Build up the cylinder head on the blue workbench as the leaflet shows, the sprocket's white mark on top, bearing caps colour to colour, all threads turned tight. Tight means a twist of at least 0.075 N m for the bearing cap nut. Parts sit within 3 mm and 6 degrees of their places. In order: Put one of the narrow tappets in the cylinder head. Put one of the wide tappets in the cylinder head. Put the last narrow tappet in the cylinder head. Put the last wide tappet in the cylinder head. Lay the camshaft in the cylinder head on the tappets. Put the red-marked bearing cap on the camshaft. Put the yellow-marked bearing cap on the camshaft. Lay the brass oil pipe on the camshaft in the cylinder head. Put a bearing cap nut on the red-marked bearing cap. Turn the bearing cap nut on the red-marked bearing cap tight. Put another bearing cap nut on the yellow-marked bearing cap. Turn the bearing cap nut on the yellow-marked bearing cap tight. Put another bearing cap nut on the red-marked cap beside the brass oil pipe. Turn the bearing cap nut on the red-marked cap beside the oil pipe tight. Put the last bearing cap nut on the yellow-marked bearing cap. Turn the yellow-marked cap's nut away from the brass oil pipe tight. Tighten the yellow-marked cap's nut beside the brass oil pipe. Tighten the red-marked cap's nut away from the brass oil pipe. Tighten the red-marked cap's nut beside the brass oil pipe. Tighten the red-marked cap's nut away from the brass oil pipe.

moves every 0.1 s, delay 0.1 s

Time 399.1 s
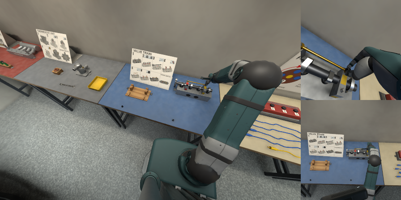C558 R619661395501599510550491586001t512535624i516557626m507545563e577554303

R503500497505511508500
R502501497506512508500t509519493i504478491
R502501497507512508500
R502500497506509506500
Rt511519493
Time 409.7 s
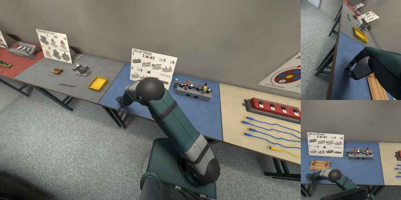C558 R439688358497600503430495572002t515534624i516557625m506545562e501567300

R530482507510505508500
R534486509512506511500
R535488509512506511500
R538488511510507508500
R542488513507508505500
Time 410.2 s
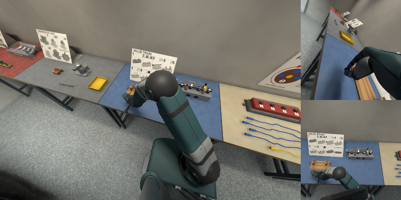C558 R452679362483596521439473575002t515534624i516557625m506545562e509559299

R543488514503508502500
R542488514500508500500t503511497
R542488514500509499500
R543489514500509499500
R543489514500509499500
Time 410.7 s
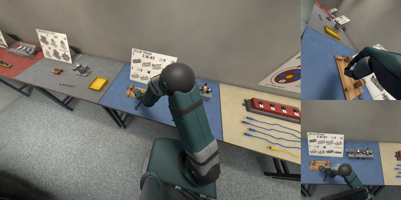C558 R474672369482594529452466581002t516534624i516558625m506545562e520553300

R543489515500509500500
R543490515500509500500
R543490515500509500500
R543490514499509499500
R544490514500509499500
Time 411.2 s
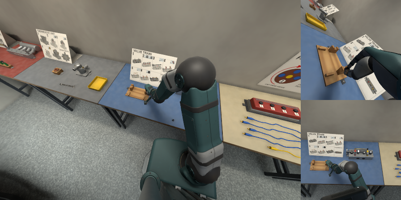C558 R496667377487594531466466588002t516535624i516558625m506545562e530548299

R544490514500509500500
R544490515500510500500
R544491515500509500500
R544491514500509499500
R544491514500509500500
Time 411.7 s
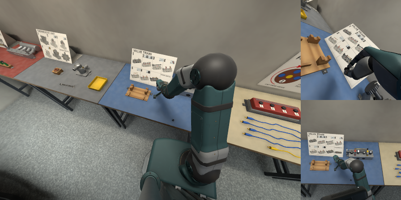C558 R518662384493594533481467592002t516535624i516558625m506545562e540545298

R544491514501509500500
R544492514501509500500
R544492515500509500500
R544493514500509499500
R544493513501508499500t500510497
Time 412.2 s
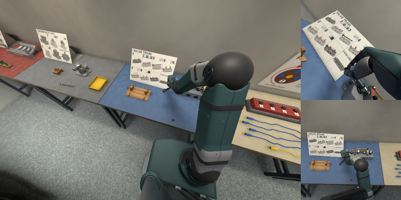C558 R540657392498594534497466594002t516535624i516558625m506545562e548545298

R544493514501508499500
R544493514499508500500
R544494514495508500500
R543494515490508501500
R540496515486507502500
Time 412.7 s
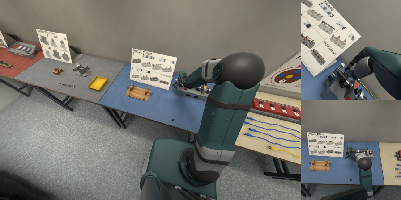C558 R562654399503595531510469594002t515535624i516558625m506545562e555546299

R537497514484506502500
R534499512486505502500
R531501510489505502500
R523507507493504502500
R513512504
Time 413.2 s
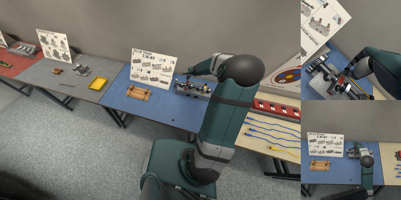C558 R580653405501600507522493597002t515535624i516558625m506545562e562550304

R505509501
hold
R501500499500500500500
Rt502510497
hold
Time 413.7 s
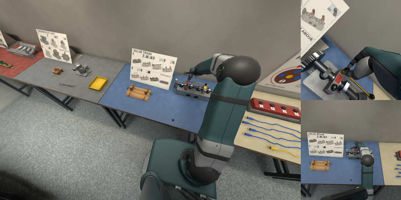C558 R584656406501600504524496597002t515535624i516558625m506545562e564553306

hold
R500501500
R500503501
R500504501
R500505500
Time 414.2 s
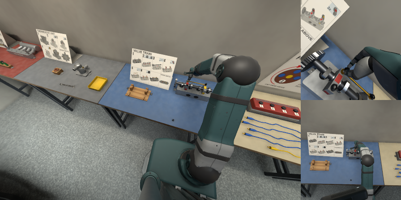C558 R584657406501600504524496597002t515535624i516558625m506545562e564553307

R500505500
R500504500
R500502500
R500501500
hold
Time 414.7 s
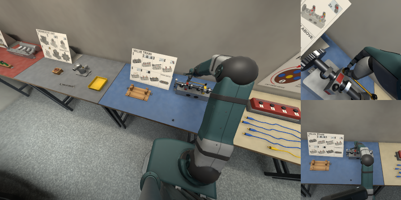C558 R584659406501600504524496597002t515534624i516557625m506545562e564554308

hold
Rt501505498i501495498m500500501
Rt500496500i500504500m500500502
Rt498495500i501505500m500500503
Rt495497500i505503500
Rt491501500i509499500m500499502
Rt490505500i510495500m500499502
Rt493506500i506494500
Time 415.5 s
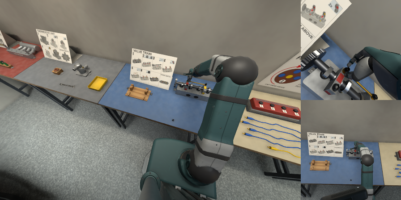C558 R584659406501600504524496597007t510530624i522561625m506545565e564554308

Rt500508500i501493499m500500502
Rt506510499i495490498
Rt509511498i494489496
Rt510506499i496493498
Ri497493497
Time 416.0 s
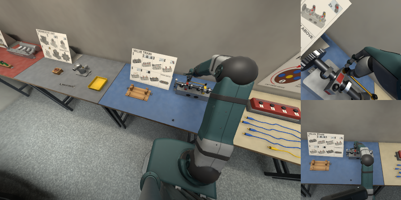C558 R584659406501600504524496597000t506539624i525553625m506544568e564554308

Rt510507498i497493497
Ri496492496m500500501
Rt509509497
R500500500t510510497i497491496
Rt510511496i497490496
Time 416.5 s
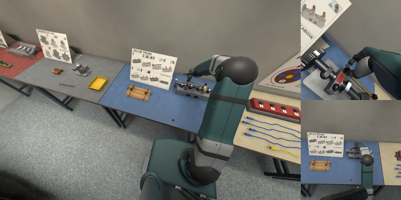C558 R584659406501600504524496597000t509536625i521555625m506544569e564554308

hold
hold
Rt503499500i498502500
Rt503496500i499505500
Rt502496500i499505500
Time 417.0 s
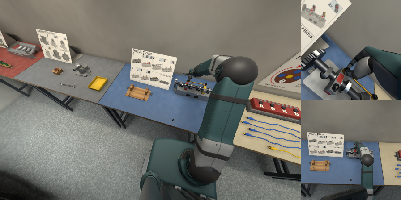C558 R584659406501600504524496597002t514534625i517557625m506544569e564554308

Rt498497500i503503500
Rt492500500i507500500
Rt488504500i510496500
Rt489506500i509495500
Rt496508499i504494499
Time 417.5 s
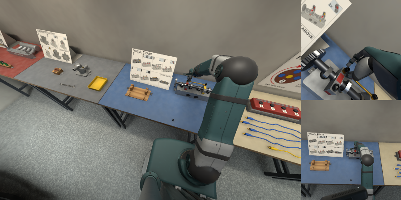C558 R584659406501600504524496597006t509531625i523560625m506544569e564554308

Rt504510499i498491498
Rt509511498i494488497
Rt511507499i495492498
hold
hold
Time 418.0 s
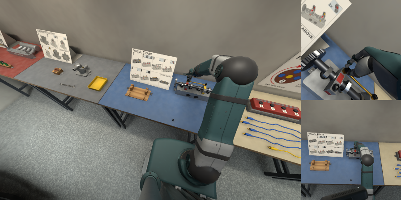C558 R584659406501600504524496597000t506539624i524553625m506544569e564554308

Rt510508498i497493496
Rt509509497i496492496
Rt510509497
Rt510510496i497491496
Ri497490496
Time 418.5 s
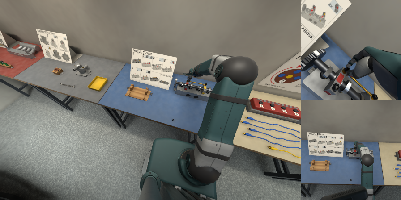C558 R584659406501600504524496597000t510536625i520556625m506544569e564554308

Rt508512496
Rt504500500i498501500
Rt503498500i500503500
Rt502496500i499505500
Rt499497499i501504499
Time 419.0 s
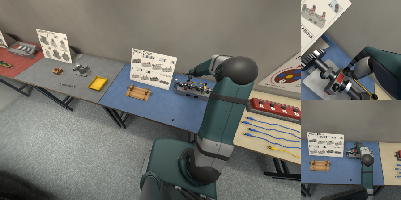C558 R584659406501600504524496597004t516533625i516559625m506544569e564554308

Rt494499500i506502500
Rt489502500i510498500
Rt489505500i511495500
Rt494507500i506494500
Rt501509499i500492499
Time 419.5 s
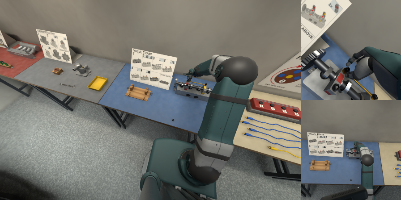C558 R584659406501600504524496597005t506532625i526559625m506544569e564554308

Rt507511498i495489497
Rt509511498i494488496
Rt510506499i496493497
Ri496493497
Rt510507498
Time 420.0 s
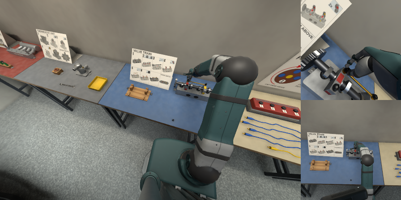C558 R584659406501600504524496597000t507539624i524553625m506544569e564554308

Rt510508498i496493497
Rt510509497i496492496
hold
Rt509511496i497490496
Rt508512496
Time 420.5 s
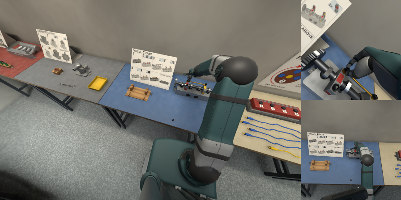C558 R584659406501600504524496597000t511535625i519556625m506544569e564554308

hold
Rt503499500i500502500
Rt502496500i500505500
Rt501496500
Rt496498500i503503500
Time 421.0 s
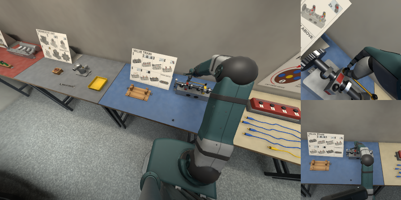C558 R584659406501600504524496597004t516532625i516559625m506544569e564554308

Rt491501500i508499500
Rt488505500i510496500
Rt491506499i508494499
Rt498507499i503493499
Rt505510499i497491498
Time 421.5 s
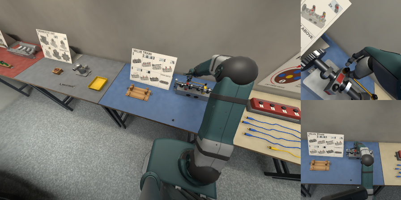C558 R584659406501600504524496597002t505534625i526558625m506544569e564554308

Rt509511498i494489497
Rt510507499i495492498
Ri497493498
Rt510507499i497493497
Rt510508498
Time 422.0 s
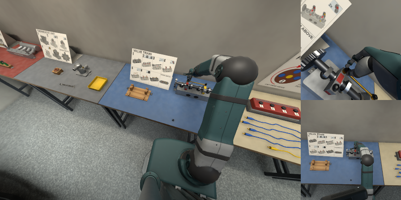C558 R584659406501600504524496597000t507538625i523554625m506544569e564554308

Rt510509497i496492496
hold
Rt510510496i497490496
Rt509511496i498490496
Rt508512496
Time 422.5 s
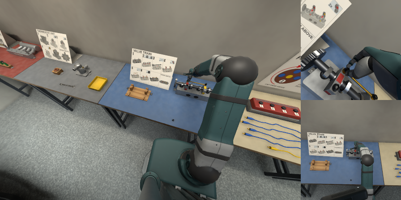C558 R584659406501600504524496597000t511535625i519556625m506544569e564554308

Rt503500500i498501500
Rt503497500i499504500
Rt502496500i499505500
Rt499497499i502504499
Rt493500500i507501500
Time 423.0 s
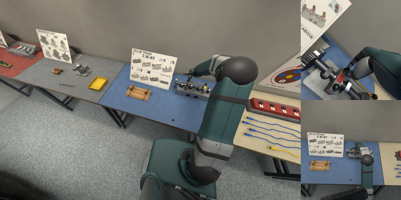C558 R584659406501600504524496597006t516531625i516560625m506544569e564554308

Rt489503500i510497500
Rt489506500i510495500
Rt495507499i505494499
Rt502509499i498492498
Rt508511498i494489497
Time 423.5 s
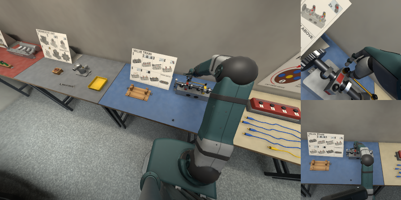C558 R584659406501600504524496597000t504535624i528557625m506544569e564554308

Rt509510498i494489497
Rt510506499i497493498
Ri497493497
hold
R500501500t510508497i497492496
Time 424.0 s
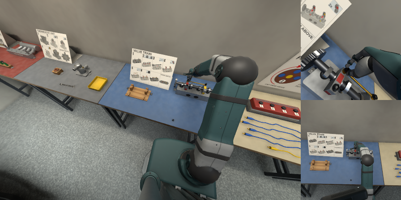C558 R584659406501600504524496597000t508537625i523554625m506544569e564554308

Rt510509497i497491496
Rt510510496i497491496
Ri497490496
Rt509512496
hold
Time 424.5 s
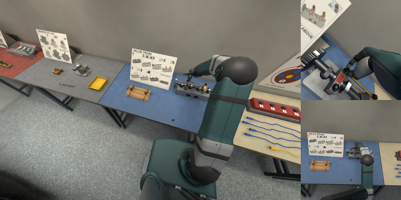C558 R584659406501600504524496597001t512535624i519556625m506544569e564554308

Rt503498500i498503500
Rt502496500i498506500
Rt500496500i500505500
Rt496498500i505503500
Rt490502500i509499500
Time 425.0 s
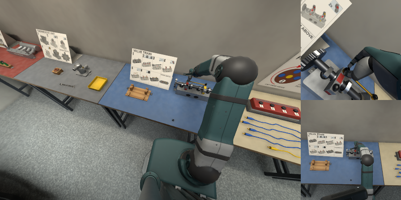C558 R584660406501600504524496597007t516531625i516561625m506544569e564554308

Rt489505500i511495500
Rt492507500i507494500
Rt500508499i501492499
Rt507510498i496490497
Rt509511498i494488496
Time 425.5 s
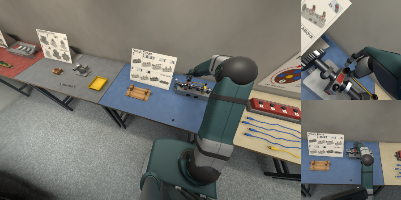C558 R584660406501600504524496597000t504537625i527555625m506544569e564554308

Rt510506500i496493498
Rt509506499
Rt510507498i497493497
Rt510508497i496493496
Ri496492496
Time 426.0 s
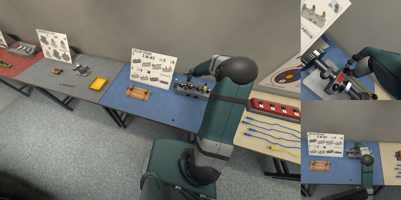C558 R584659406501600504524496597000t508537625i524554625m506544569e564554308

Rt510510497i496491496
Ri497491496
Rt509512496
hold
Rt504499500i498502500
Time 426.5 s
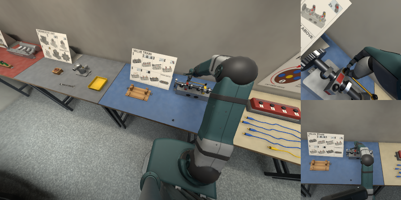C558 R584659406501600504524496597001t513534625i518557625m506544569e564554308

Rt503496500i498505500
Rt502496500
Rt497497500i502503500
Rt492500500i507500500
Rt489504500i511497500
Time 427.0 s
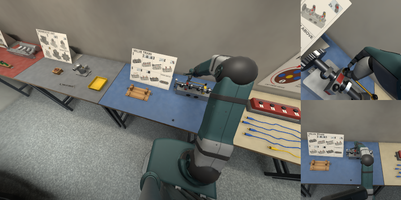C558 R584659406501600504524496597007t516530625i516561625m506544569e564554308

Rt490506500i510495500
Rt496507499i504493499
Rt504510499i497491498
Rt509511498i494488497
Rt510507499i495492498
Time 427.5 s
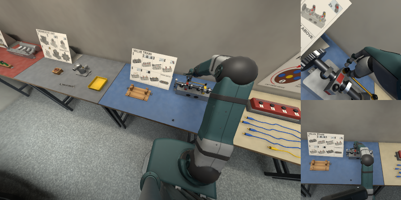C558 R584659406501600504524496597000t505538624i526554624m506544569e564554308

Rt510506499
hold
Rt510508497i497493496
Ri496492496
Rt510510497
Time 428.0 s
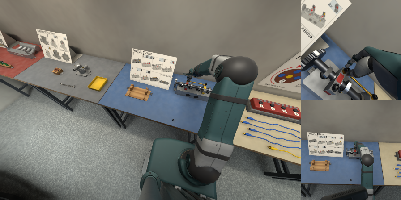C558 R584659407501600504524496597000t509536625i523554625m506544569e564554308

Rt509511496i497491496
Rt509512496i498490496
hold
Rt504500500i498501500
Rt503498500i499504500
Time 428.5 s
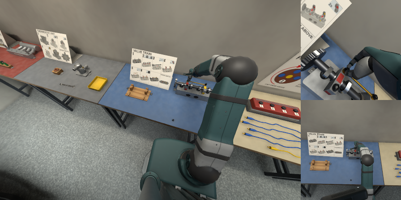C558 R584660406501600504524496597001t514534625i517556625m506544569e564554308

Rt502496500i498505500
Rt499497499i501504499
Rt494499500i505501500
Rt490503500i510498500
Rt489505500i510495500
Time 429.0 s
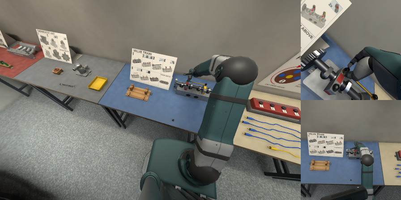C558 R584659406501600504524496597008t514530624i518562625m506544569e564554308

Rt493507500i506494500
Rt501508499i500492499
Rt507511498i495489497
Rt510511498i495489496
R500500500t510506499i496493497
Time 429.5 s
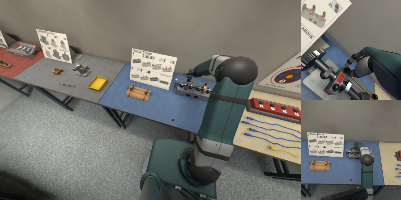C558 R584660406501600504524496597000t506539624i526553625m506544569e564554308

hold
Rt510507498i496493497
Rt510508498
Rt510509497i496492496
Ri496491496
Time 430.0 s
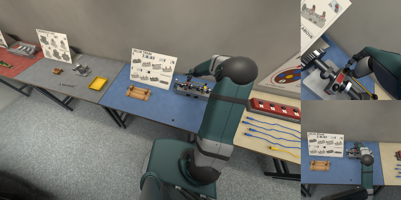C558 R584660406501600504524496597000t509536625i522555625m506544569e564554308

Rt510511496
hold
hold
Rt503499500i499502500
Rt502496500i498505500
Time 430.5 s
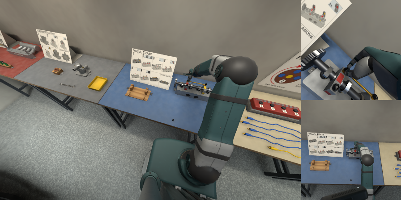C558 R584660406501600504524496597001t514534625i517557625m506544569e564554308

Ri499505500
Rt496498500i503503500
Rt491501500i508500500
Rt488504500i511496500
Rt491506500i508494500
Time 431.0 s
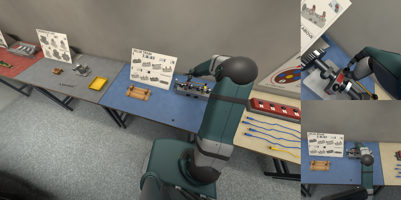C558 R584660406501600504524496597007t512530625i520561625m506544569e564554308

Rt498508499i503493499
Rt506510499i497490498
Rt509511498i494489497
Rt510507499i495492498
hold
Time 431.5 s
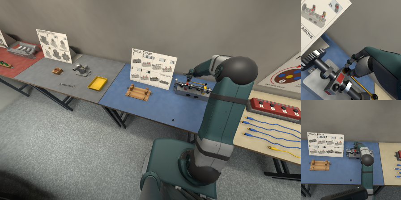C558 R584660406501600504524496597000t506539625i525553625m506544569e564554308

Rt510507498i497493496
hold
Rt510509497i497492496
Rt510510496i497491496
Ri496491496
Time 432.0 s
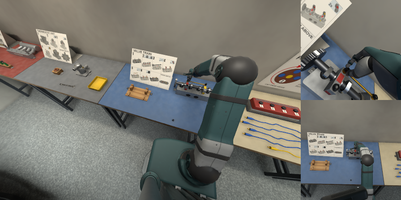C558 R584660406501600504524496597000t509536625i522555625m506544569e564554308

Rt509511496i497490496
Rt508512496
Rt504500500i499501500
Rt502497500i499504500
Rt502496500i499505500
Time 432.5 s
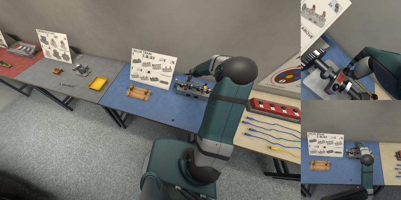C558 R584660406501600504524496597002t515534625i516557625m506544569e564554308

Rt498497500i502504500
Rt493500500i507501500
Rt489503500i510497500
Rt489506500i509494500
Rt495507499i505494499
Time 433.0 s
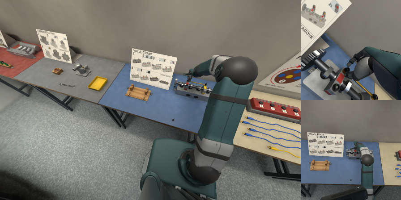C558 R584660406501600504524496597006t509531625i523561625m506544569e564554308

Rt503509499i499492498
Rt509511498i495489497
Rt509510498i494489497
Rt509506499i496493498
Rt510506499
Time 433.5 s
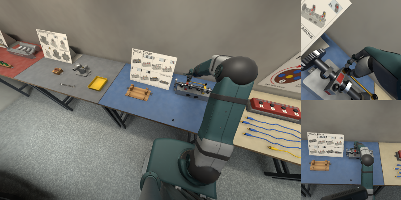C558 R584660406501600504524496597000t507539624i525553625m506544569e564554308

Rt510507498i497493496
Rt510508497i496493496
Rt510509497i496492496
Ri497491496
Rt509511496i498490496
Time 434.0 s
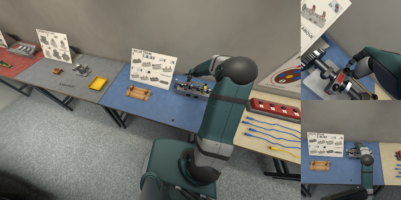C558 R584660406501600504524496597000t510535625i520556625m506544569e564554308

Rt508512496
hold
Rt503498500i498503500
Rt502496500i498506500
Rt501496500i500505500
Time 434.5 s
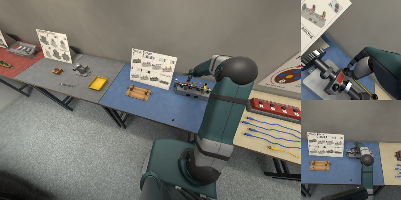C558 R584660406501600504524496597002t515533625i517557625m506544569e564554308

Rt496498500i505502500
Rt490502500i509498500
Rt488505500i510495500
Rt492507500i507494500
Rt500508499i501493499
